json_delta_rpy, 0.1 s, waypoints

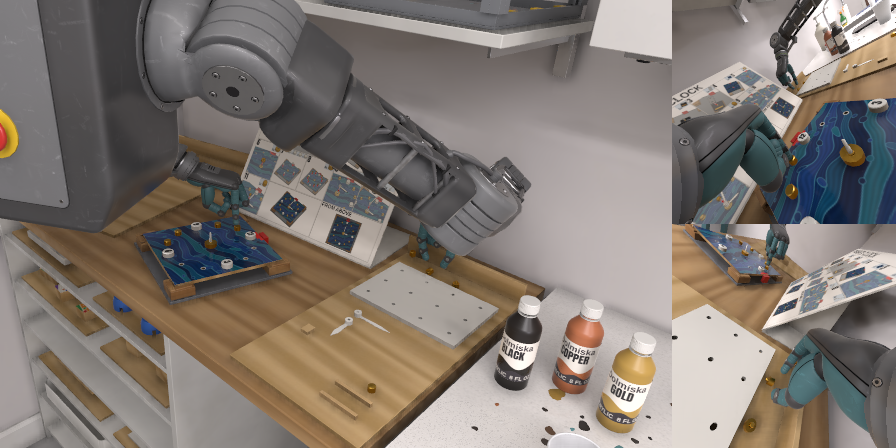R 547 -465 945, 0 0 -100, 50 87 0, 16, tips 16 25 124, 15 68 126, 6 43 74, -10 41 66. L 559 -32 957, 7 -32 -95, -19 93 -32, 0, tips 21 -44 80, 18 -48 125, 7 -44 74, -10 -40 66. Base. Camera -503 -438 1522, 88 15 -45, 20 -98 6

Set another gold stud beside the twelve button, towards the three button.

{"right": {"position": {"x": -0.1, "y": 2.4, "z": -10.0}, "rotation": {"roll": 0.1, "pitch": 0.2, "yaw": -0.3}, "grip": 0.17, "thumb": {"thumb_x": 0.8, "thumb_y": -0.2, "thumb_z": 0.1}, "index": {"index_x": -0.6, "index_y": 0.4, "index_z": 0.1}, "middle": {"middle_x": 0.6, "middle_y": 0.4, "middle_z": -1.2}, "ring": {"ring_x": 0.0, "ring_y": 0.0, "ring_z": 0.1}}, "left": {"position": {"x": 0.0, "y": 0.0, "z": -1.9}, "rotation": {"roll": 0.0, "pitch": -0.1, "yaw": 0.0}, "thumb": {"thumb_x": 0.0, "thumb_y": -0.1, "thumb_z": -0.1}, "index": {"index_x": -0.7, "index_y": -0.7, "index_z": -0.4}, "middle": {"middle_x": 0.0, "middle_y": 0.0, "middle_z": -0.1}, "ring": {"ring_x": -0.3, "ring_y": 0.5, "ring_z": 0.8}}}
